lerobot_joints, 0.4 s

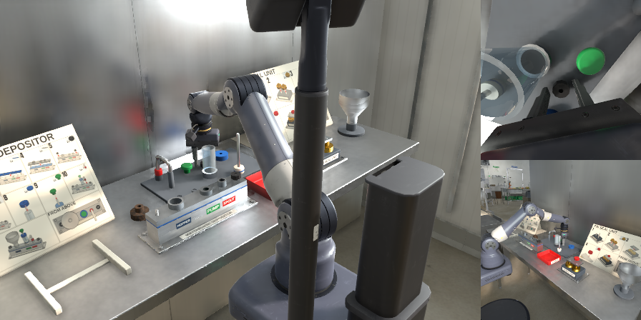R joints 14 58 47 -1 75 31, 651 -151 928, -1 -1 -100, 71 70 -1, 48. Torso joints 497. Base. Camera -495 692 1647, 67 -59 -45, -67 -74 -2
{"j1.pos": 14.2, "j2.pos": 58.2, "j3.pos": 47.0, "j4.pos": -0.5, "j5.pos": 74.9, "j6.pos": 31.1, "grip.pos": 43, "t1.pos": 497.0, "forward.pos": 0.0, "left.pos": 0.0, "turn_left.pos": 0.0}

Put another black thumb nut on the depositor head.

{"j1.pos": 14.1, "j2.pos": 58.2, "j3.pos": 46.9, "j4.pos": -0.5, "j5.pos": 75.0, "j6.pos": 31.2, "grip.pos": 18, "t1.pos": 497.0, "forward.pos": 0.0, "left.pos": 0.1, "turn_left.pos": 0.0}
